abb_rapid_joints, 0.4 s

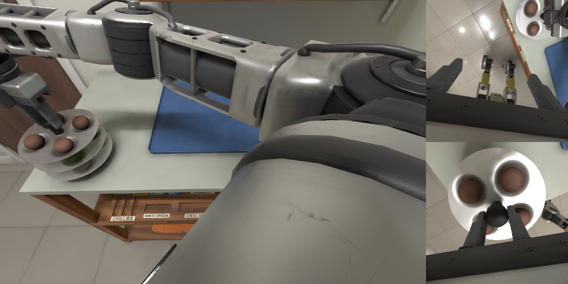R joints 87 1 -79 39 -101 94 100, 588 -50 165, 0 0 -100, -89 -46 0, 34. L joints 141 16 -122 68 -41 98 -138, 460 108 434, 0 0 -100, 0 -100 0, 110. Torso joints 394. Base. Head -51 52. Camera 86 -58 480, 39 -48 -79, -78 -63 0
T_ROB_R: MoveAbsJ [86.7,1.2,-78.7,39.2,-100.9,94.3,100.1], vmax, fine, tool0;
T_ROB_R: g_MoveTo 34.3;
T_ROB_L: MoveAbsJ [141.0,15.8,-121.6,68.2,-40.8,98.0,-138.2], vmax, fine, tool0;
T_ROB_L: g_MoveTo 110.0;
Set_torso [393.9];
Set_base [0.0,0.0,0.0];
Set_head [-51.0,52.0];

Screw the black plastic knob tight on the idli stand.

T_ROB_R: MoveAbsJ [86.3,0.7,-78.7,37.6,-100.7,94.2,100.1], vmax, fine, tool0;
T_ROB_R: g_MoveTo 50.3;
T_ROB_L: MoveAbsJ [141.0,15.8,-121.6,68.1,-40.8,98.0,-138.2], vmax, fine, tool0;
Set_head [-51.1,51.9];
